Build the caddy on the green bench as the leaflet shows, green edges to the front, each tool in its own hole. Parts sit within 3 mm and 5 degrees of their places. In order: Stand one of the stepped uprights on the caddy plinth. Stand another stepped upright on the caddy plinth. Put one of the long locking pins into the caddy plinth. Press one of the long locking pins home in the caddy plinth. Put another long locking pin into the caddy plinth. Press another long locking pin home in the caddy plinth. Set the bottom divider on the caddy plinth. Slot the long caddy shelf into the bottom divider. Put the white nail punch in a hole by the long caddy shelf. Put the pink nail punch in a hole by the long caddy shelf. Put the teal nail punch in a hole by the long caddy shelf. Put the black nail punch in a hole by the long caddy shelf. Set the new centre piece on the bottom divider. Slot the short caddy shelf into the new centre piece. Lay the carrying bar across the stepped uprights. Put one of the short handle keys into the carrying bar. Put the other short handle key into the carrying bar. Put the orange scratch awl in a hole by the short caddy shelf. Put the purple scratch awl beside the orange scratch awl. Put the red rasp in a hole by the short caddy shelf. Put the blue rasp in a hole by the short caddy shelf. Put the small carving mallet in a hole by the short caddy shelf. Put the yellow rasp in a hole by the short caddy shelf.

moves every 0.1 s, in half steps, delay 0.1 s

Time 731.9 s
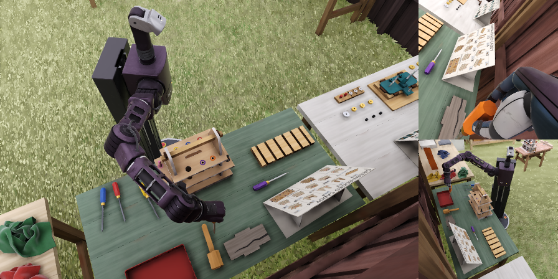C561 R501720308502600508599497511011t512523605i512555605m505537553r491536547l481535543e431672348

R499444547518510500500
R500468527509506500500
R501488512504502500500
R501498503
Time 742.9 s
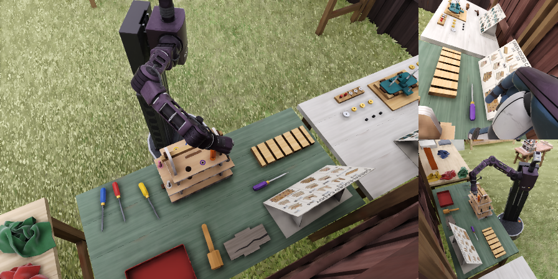C561 R522736368503597522600497502025t513513605i512565606m505537562r491534556l482533550e452680400

B536452550
B538450553
B539448554
B538449553
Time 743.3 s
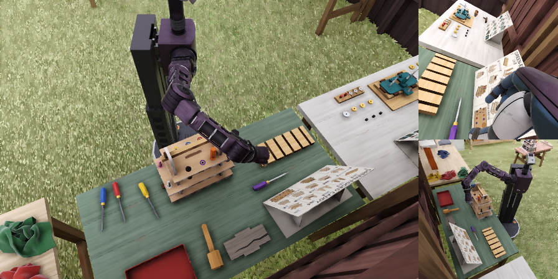C561 R554736360500597522599497515025t513513605i512565606m505537562r491534556l482533550e484680381

B536452551
B533457546
B528462540
B523468533
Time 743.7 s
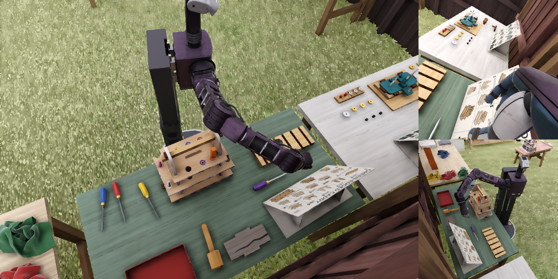C561 R589737357496597522595497530025t513513605i512565606m505537562r491534556l482533550e514679367

B517476524
B510485514
hold
hold
